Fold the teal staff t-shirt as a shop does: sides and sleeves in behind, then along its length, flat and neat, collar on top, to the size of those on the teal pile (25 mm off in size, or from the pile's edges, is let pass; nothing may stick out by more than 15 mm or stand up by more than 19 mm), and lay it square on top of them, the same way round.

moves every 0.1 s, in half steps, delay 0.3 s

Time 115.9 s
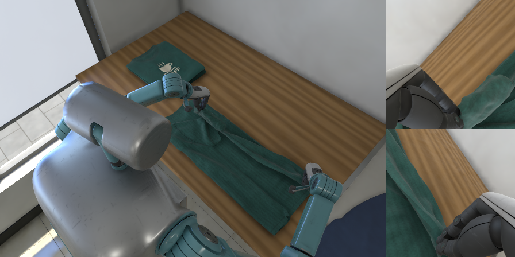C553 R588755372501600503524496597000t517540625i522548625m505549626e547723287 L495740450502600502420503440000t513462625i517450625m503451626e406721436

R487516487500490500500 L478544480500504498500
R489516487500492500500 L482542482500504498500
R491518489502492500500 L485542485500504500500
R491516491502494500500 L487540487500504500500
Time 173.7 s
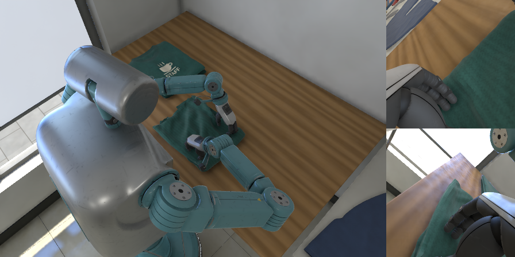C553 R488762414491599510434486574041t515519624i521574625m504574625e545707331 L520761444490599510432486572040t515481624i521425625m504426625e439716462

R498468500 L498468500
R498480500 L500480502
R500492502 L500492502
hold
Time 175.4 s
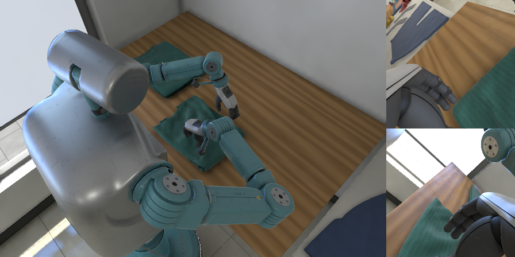C553 R488737414491599510434486574040t515519624i521574625m504574625e541695329 L519736444491599510431486571040t515481624i521425625m504426625e440698460

hold
hold
hold
R500500500 L500498500500500500500
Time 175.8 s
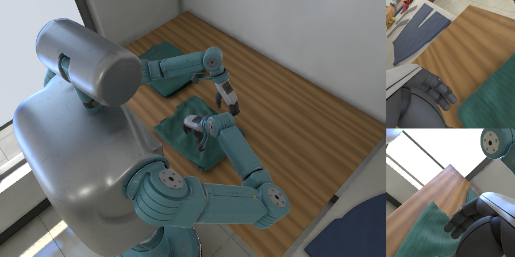C553 R488734414491599510434486574040t515519624i521574625m504574625e538693328 L519734444491599510432486572040t515481624i521425625m504426625e440694458

R500500500
B499502498
B497508493
B494517486
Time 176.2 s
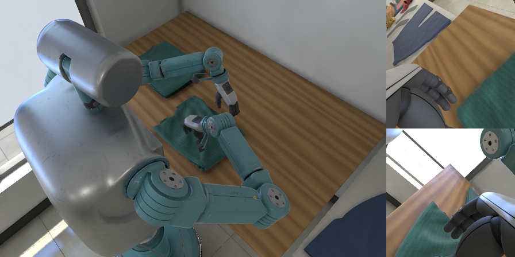C553 R488734414491599510434486574040t515519624i521574625m504574625e538693328 L519733444491599510432486572040t515481624i521425625m504426625e440694458

B491525479
B488532473
B486539467
B484546461
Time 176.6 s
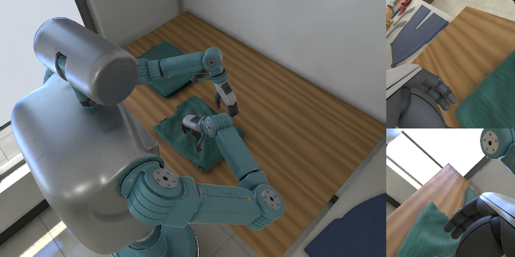C553 R484734416491599511437486576040t515519624i521574625m504574625e531693327 L517733444491599511434486574040t515481624i521425625m504426625e438694461

B483552457
B482556453
B480560450
B479563447
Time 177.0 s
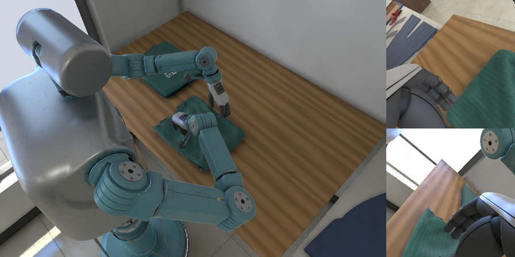C553 R472734421493599512448486584040t515519624i521574625m504574625e510693327 L508733445492599512445486582040t515481624i521425625m504426625e432694471

B479565445
B479566444
B479567444
B479566445
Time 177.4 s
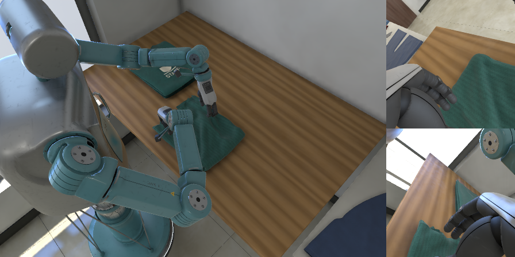C553 R457734430495599513462486591040t515519624i521574625m504574625e480693331 L497733447494599513459486590040t515481624i521425625m504426625e427694485

B479564447
B480561449
B481557452
B483552456
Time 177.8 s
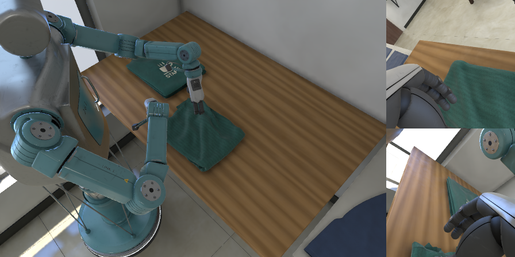C553 R444734442497599513478486596040t515519624i521574625m504574625e450693340 L486733452497599514474486596040t515481624i521425625m504426625e424694501

B484547461
B486541466
B488534471
B490526477
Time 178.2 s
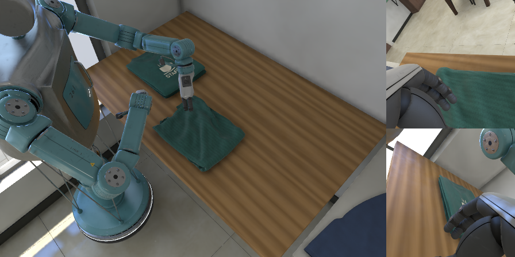C553 R437734451498599514489486598040t515519624i521574625m504574625e428693351 L479733457498599514486486598040t515481624i521425625m504426625e423694514

B493519484
B496511490
hold
hold
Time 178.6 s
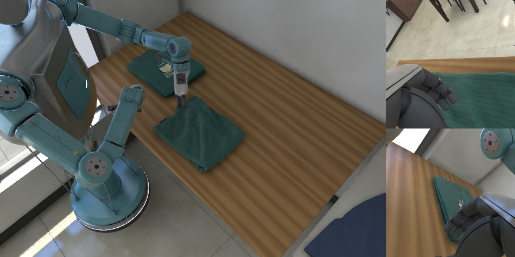C553 R432734457499599514496486599040t515519624i521574625m504574625e416693358 L475733460499599514493486599040t515481624i521425625m504426625e423694521

hold
hold
hold
R502502500500506500500t500499500i500501500m500501500 L502502504500496500500t500501500m500499500
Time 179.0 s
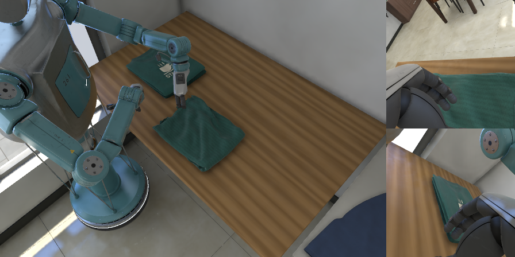C553 R432734457499599514497486599040t515519624i521574625m504574625e415693359 L475733459499599514493486599040t515481624i521425625m504426625e423694521

R506504497500514500500 L505504506500494500500
R508506497498520502500 L505506508498492500500
R510506497498522502500 L505508510498490498500
R510508497500522502500 L507508509498490498500
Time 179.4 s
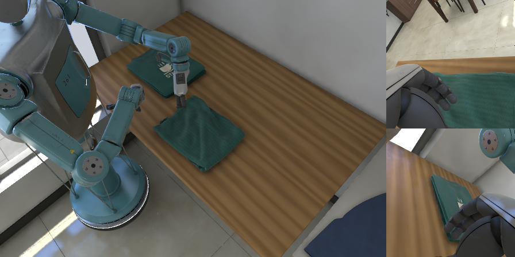C553 R433735457500599514501486599041t515519624i521575625m504575625e415693358 L476734460499599514491486599041t515481624i521425625m504425625e423694522

R510508495500524500500 L507508509498490498500
R512508495498526500500 L507508511498488500500
R512508497498528502500 L507510513500486500500
R512510497498530502500 L509510513500486498500
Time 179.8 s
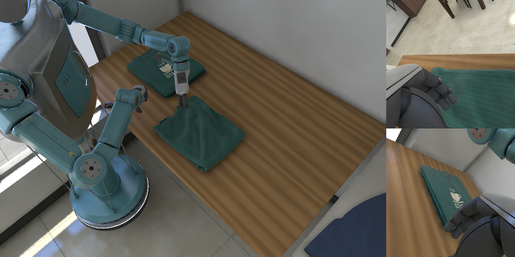C553 R435736456501599513517487598042t515519624i521575625m504575625e412696358 L477735462499599512484488598041t515481624i521425625m504425625e422695524

R514510495498532502500 L509510513498486498500
R516510494498532502500 L509512513498486498500
R514512497498534502500 L509512513498484498500
R514512497498534502500 L510512515498484498500
